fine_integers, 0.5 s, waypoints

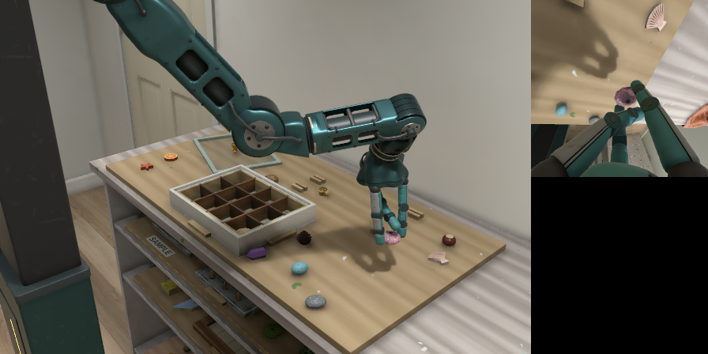R 490 -234 126, -4 -22 -97, -18 -96 22, 46, tips 0 33 135, 26 15 164, -26 15 164. Base. Camera -258 -804 694, 55 71 -45, 79 -62 -1
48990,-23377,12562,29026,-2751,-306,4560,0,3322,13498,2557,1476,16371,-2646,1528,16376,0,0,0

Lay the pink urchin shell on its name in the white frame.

46345,-3708,12153,29103,1729,231,3084,0,3314,13505,2032,1162,16284,-2116,1210,16266,-1,0,0
